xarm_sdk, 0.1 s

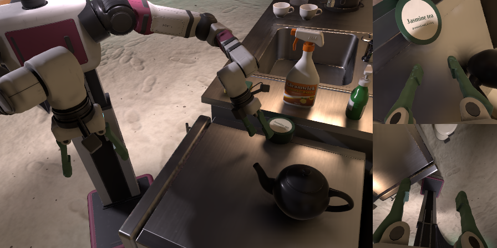R 517 73 295, 0 0 -100, 0 -100 0, 100. L 373 540 75, 35 33 -88, 83 32 45, 57. Camera 968 163 725, -73 18 -66, 31 95 -10
right.set_servo_cartesian([516.7, 72.7, 295.0, 179.9, 0.0, -0.1])
right.set_gripper_position(850)
left.set_servo_cartesian([373.0, 540.0, 75.1, 152.8, -9.6, 116.1])
left.set_gripper_position(480)

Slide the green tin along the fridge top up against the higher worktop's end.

right.set_servo_cartesian([516.8, 72.1, 295.2, 180.0, 0.0, -0.1])
left.set_servo_cartesian([369.3, 517.5, 103.7, 152.9, -9.5, 116.0])
left.set_gripper_position(786)
